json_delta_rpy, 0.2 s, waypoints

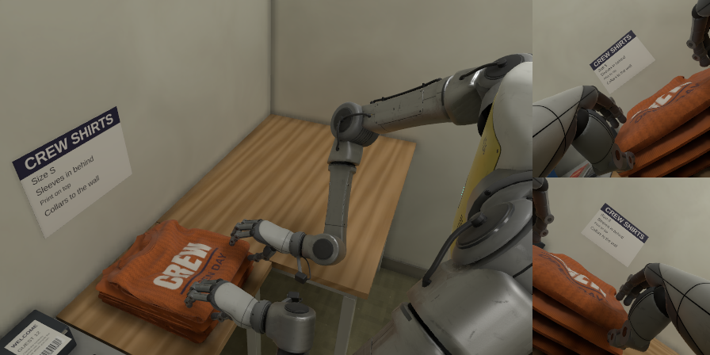R 590 -73 95, 70 4 -72, 72 3 70, 49, tips 13 19 134, 25 83 135, 6 84 135, -11 84 131. L 578 122 96, 70 3 -71, -71 -4 -70, 49, tips 13 -19 134, 24 -84 136, 6 -84 135, -11 -84 131. Base. Camera 190 588 854, 37 -74 -56, -90 -45 0

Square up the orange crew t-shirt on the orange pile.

{"right": {"position": {"x": 5.4, "y": 0.0, "z": 0.5}, "rotation": {"roll": 0.0, "pitch": -0.2, "yaw": 0.0}, "thumb": {"thumb_x": -0.2, "thumb_y": -0.2, "thumb_z": 0.0}, "index": {"index_x": 0.0, "index_y": 0.2, "index_z": 0.0}, "middle": {"middle_x": 0.0, "middle_y": 0.2, "middle_z": -0.1}, "ring": {"ring_x": 0.0, "ring_y": 0.2, "ring_z": 0.0}}, "left": {"position": {"x": 5.9, "y": 0.9, "z": -0.5}, "thumb": {"thumb_x": -0.2, "thumb_y": -0.3, "thumb_z": 0.0}, "index": {"index_x": 0.0, "index_y": -0.1, "index_z": 0.0}, "ring": {"ring_x": 0.1, "ring_y": 0.5, "ring_z": 0.0}}, "base": {"forward": 0.0, "left": 0.1, "turn_left": 0.0}}
